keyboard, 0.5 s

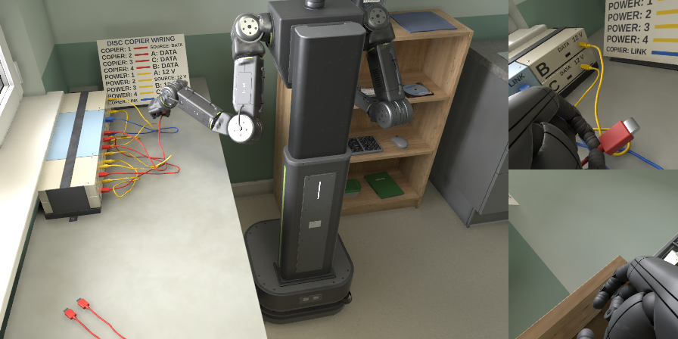R 238 847 1722, -43 49 76, -47 -84 28, 13, tips 14 21 90, 14 57 91, 6 37 62, -9 34 55, -18 32 51. L -343 896 1474, 6 94 34, 96 4 -28, 0, tips 14 -31 91, 16 -44 92, 5 -37 53, -9 -36 47, -18 -35 43. Base. Camera 1783, 0 62 79, 100 -1 0

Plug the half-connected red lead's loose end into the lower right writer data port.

L> a32 f6 w16 q20 j1
